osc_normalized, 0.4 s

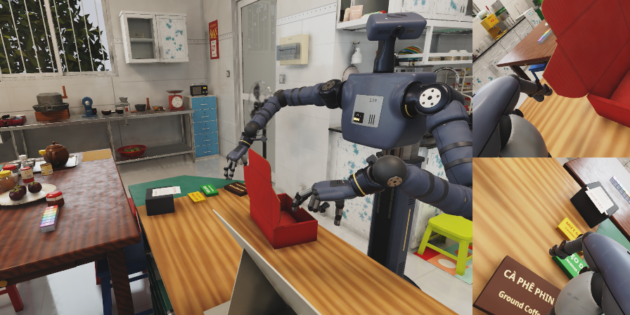R 481 -385 826, 0 0 -100, 97 23 0, 96, tips 15 -12 123, 23 101 126, 6 107 125, -9 40 66, -21 39 60. L 544 219 911, 14 -30 -94, -70 65 -31, 96, tips 15 12 123, 24 -106 124, 6 -107 125, -10 -40 66, -21 -39 60. Base. Camera 1054 769 1299, -42 -86 -29, -89 45 -3

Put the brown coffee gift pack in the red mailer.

[-0.014, -0.004, -0.333, 0.000, 0.000, 0.000, -1.00, 0.000, 0.015, -0.001, 0.000, -0.006, 0.002, 0.000, -0.018, 0.000, 0.000, 0.000, 0.000, 0.000, 0.000, 0.000, 0.000, 0.000, 0.000, 0.000, 0.000, 0.000, -1.00, 0.000, 0.000, 0.000, 0.000, 0.000, 0.000, 0.000, 0.000, 0.000, 0.000, 0.000, 0.000, 0.000, 0.000, 0.000, 0.000, 0.000, 0.000]
